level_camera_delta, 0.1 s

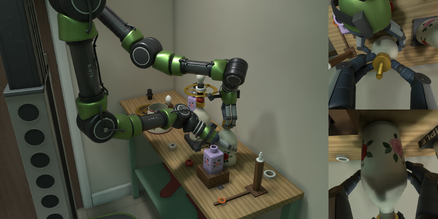R 228 698 1089, 68 63 39, -49 -1 87, 84, tips 0 -50 145, 12 51 146, -12 51 147. L 231 607 1094, 0 100 -8, -10 8 99, 28, tips 0 22 143, 12 -23 145, -12 -23 145. Base. Camera 792, -1 44 90, 100 3 0

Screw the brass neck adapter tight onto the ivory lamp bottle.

R500500499500500500486t500530496i500475498m500476498 L502501499501573498485t500478492i500518494m500518494 B500500500
